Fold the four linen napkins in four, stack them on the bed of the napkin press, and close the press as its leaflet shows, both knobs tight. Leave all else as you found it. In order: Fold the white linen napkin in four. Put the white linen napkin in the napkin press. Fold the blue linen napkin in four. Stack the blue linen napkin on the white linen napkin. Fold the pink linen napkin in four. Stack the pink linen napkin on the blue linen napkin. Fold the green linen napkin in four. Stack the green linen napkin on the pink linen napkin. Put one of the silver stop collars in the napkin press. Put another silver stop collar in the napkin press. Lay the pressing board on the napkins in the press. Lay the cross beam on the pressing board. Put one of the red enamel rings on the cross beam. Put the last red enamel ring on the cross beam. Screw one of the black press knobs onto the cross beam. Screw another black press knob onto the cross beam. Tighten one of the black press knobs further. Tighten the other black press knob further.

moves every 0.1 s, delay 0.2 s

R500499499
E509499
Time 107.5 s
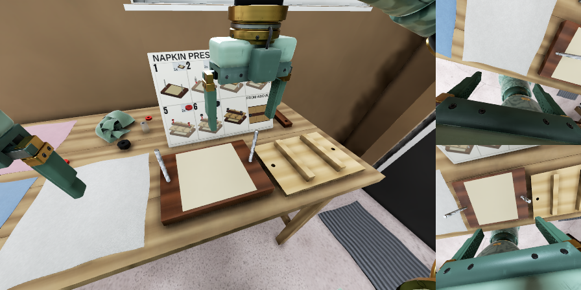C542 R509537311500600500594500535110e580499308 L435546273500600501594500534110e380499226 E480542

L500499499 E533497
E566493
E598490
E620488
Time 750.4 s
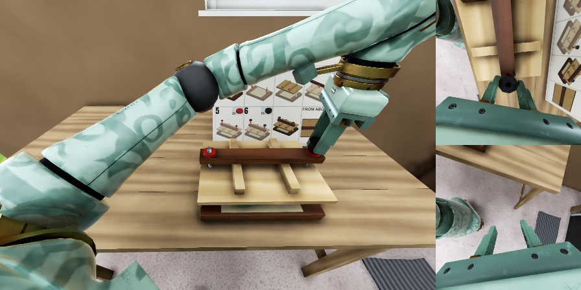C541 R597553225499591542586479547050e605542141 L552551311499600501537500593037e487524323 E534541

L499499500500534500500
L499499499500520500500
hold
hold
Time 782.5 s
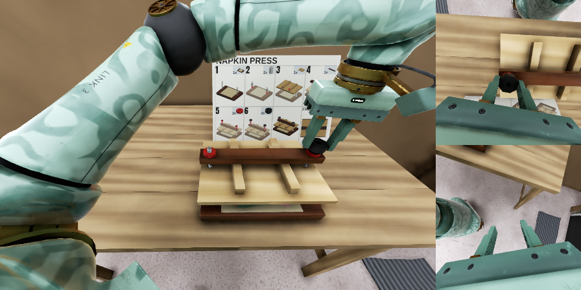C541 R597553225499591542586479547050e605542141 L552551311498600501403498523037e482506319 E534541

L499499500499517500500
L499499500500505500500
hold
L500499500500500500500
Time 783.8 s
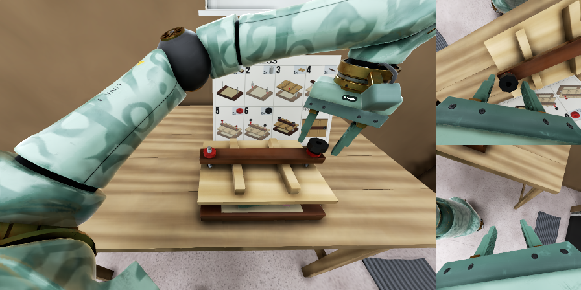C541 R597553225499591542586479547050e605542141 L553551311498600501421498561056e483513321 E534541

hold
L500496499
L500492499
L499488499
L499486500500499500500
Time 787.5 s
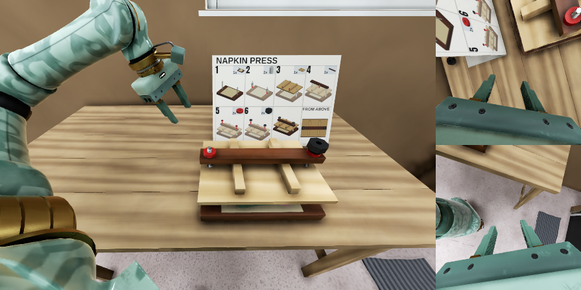C541 R597553225499591542586479547050e605542141 L470552349535592516460530413056e389531313 E534541

L496507526496487492500
L497507528495489490497
L497508530495490488500
L497508531495489488500
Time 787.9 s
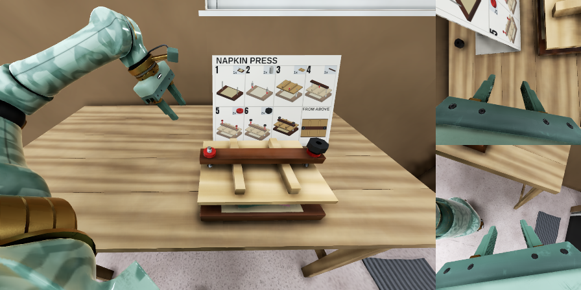C541 R597553225499591542586479547050e605542141 L467555360543589518483528405056e387533312 E534541

L498508532495489488500
L499508533495490488500
L499508532495490489500
L499508531495489489500
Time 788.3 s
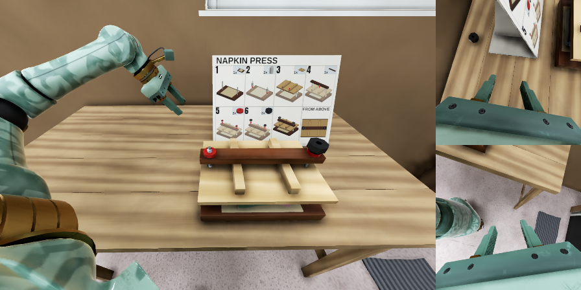C541 R597553225499591542586479547050e605542141 L466559374555581519503521402053e388534313 E534541

L500508530495490489500e505497507
L502508528496491489500
L507506527497494490500
L513507526498497493500
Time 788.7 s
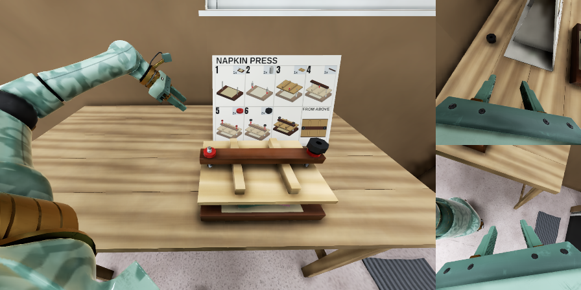C541 R597553225499591542586479547050e605542141 L465563388565573522520511403053e391534316 E534541

L521506526499498494500
L527506526499498494500
L533505526499498494500
L537505524499499494500
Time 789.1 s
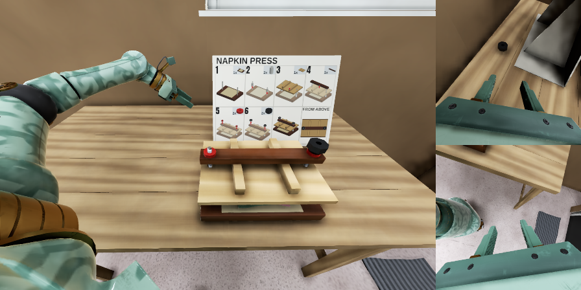C541 R597553225499591542586479547050e605542141 L472567400572566522526504404053e402533324 E534541

L532504519499499495500e532510516
L523502513500499497500e523511510
L512501506
hold
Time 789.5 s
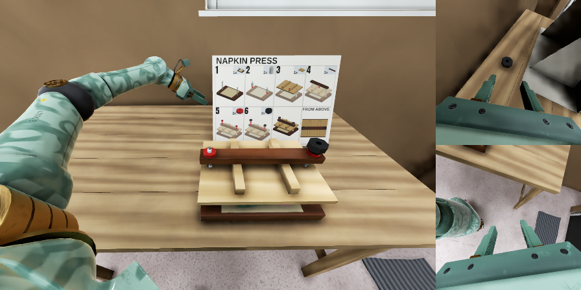C541 R597553225499591542586479547050e605542141 L486569409576561522528500404053e415537331 E534541

L501499499500500499500
hold
hold
hold
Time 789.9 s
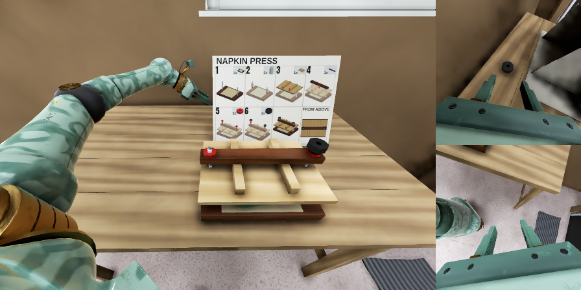C541 R597553225499591542586479547050e605542141 L488570410577560522528500404053e416537331 E534541

hold
L503502501
L508505503
L513509505e514508505
L517512505e518512507
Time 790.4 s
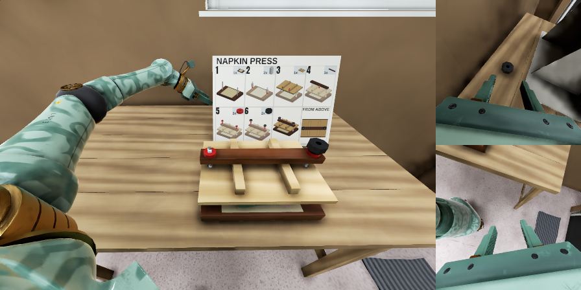C541 R597553225499591542586479547050e605542141 L490571411577560522528500404053e418538332 E534541

L517513506500501501500e522512506
L516512506e522511505
L513510505e518509503
L510507504
